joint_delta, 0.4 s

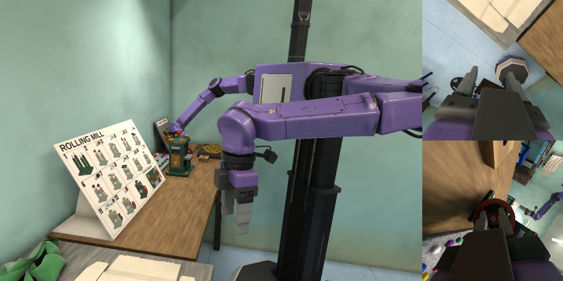R joints 79 76 52 74 141 91 -111, 372 -393 59, -5 89 -46, -62 33 71, 27. L joints 85 80 83 113 -66 -96 63, 437 369 156, 0 1 -100, 0 -100 -1, 65. Torso joints 818. Base. Camera 647 792 452, -32 -91 -25, -95 32 4

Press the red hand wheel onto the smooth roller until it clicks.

R504492505520512470528487 L499500500493501503491500 B500500500
